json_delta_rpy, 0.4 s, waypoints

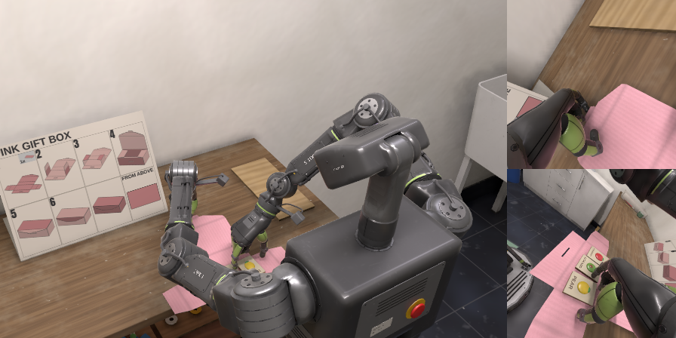R 422 -12 25, -3 -2 -100, 2 100 -2, 46, tips 15 5 125, 15 88 125, 6 44 74, -10 40 66, -22 39 60. L 620 58 20, -25 13 -96, -86 43 29, 22, tips 16 -21 107, 17 -72 108, 6 -43 74, -10 -40 66, -21 -39 59. Base. Camera -503 637 1166, 66 -46 -60, -54 -84 5

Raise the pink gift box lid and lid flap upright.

{"right": {"position": {"x": -0.5, "y": -2.6, "z": -7.9}, "rotation": {"roll": -1.6, "pitch": 0.1, "yaw": -0.1}, "grip": 0.47, "thumb": {"thumb_x": 0.4, "thumb_y": -0.6, "thumb_z": 0.1}, "index": {"index_x": -0.4, "index_y": -1.5, "index_z": 0.6}, "middle": {"middle_x": 0.0, "middle_y": 0.1, "middle_z": 0.0}, "ring": {"ring_x": 0.0, "ring_y": 0.1, "ring_z": 0.0}, "little": {"little_x": 1.1, "little_y": 0.0, "little_z": -0.4}}, "left": {"position": {"x": -1.1, "y": -2.4, "z": -6.2}, "rotation": {"roll": -0.4, "pitch": -0.4, "yaw": 0.0}, "grip": 0.09, "thumb": {"thumb_x": 0.8, "thumb_y": -9.5, "thumb_z": -0.2}, "index": {"index_x": 0.9, "index_y": 8.5, "index_z": -0.9}, "middle": {"middle_x": 0.0, "middle_y": -0.3, "middle_z": -0.3}, "ring": {"ring_x": -0.1, "ring_y": 0.0, "ring_z": 0.4}, "little": {"little_x": 0.3, "little_y": 0.0, "little_z": 0.1}}}
